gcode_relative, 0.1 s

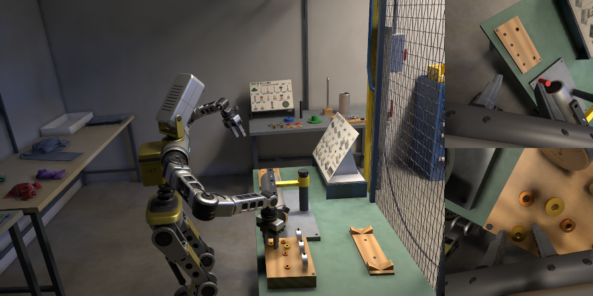R 416 -366 848, 0 0 -100, 61 -79 0, 44. L 392 339 1100, 41 0 -91, 55 -80 25, 56. Base. Camera 202 -1639 1775, 4 94 -35, 99 -8 -10

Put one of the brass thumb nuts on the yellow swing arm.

T1 G91 G1 X0.0 Y0.0 Z0.0 A0.0 B0.0 C0.0 S13.4
